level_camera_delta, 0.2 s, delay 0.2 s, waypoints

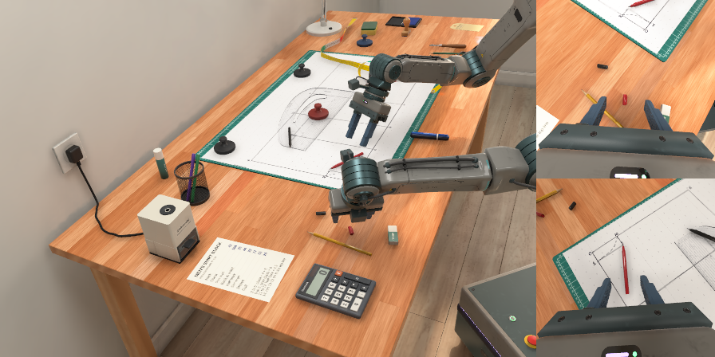R 173 763 1230, -42 87 -26, -53 0 85, 52. L 113 767 896, -3 87 49, 100 0 6, 67. Camera 832, -6 58 81, 99 11 0

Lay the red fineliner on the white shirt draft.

R511465505500500500540 L501464488500501501540
